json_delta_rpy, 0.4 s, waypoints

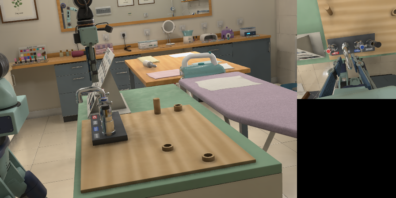R 378 40 218, 1 1 -100, 14 -99 0, 36. Base. Camera 369 -1304 436, 15 96 -24, 98 -18 -10

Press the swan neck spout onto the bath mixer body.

{"arm": {"position": {"x": 6.4, "y": 1.3, "z": -21.7}, "rotation": {"roll": -0.1, "pitch": 0.1, "yaw": -0.1}}, "base": {"forward": -0.1, "left": 0.3, "turn_left": 0.0}}
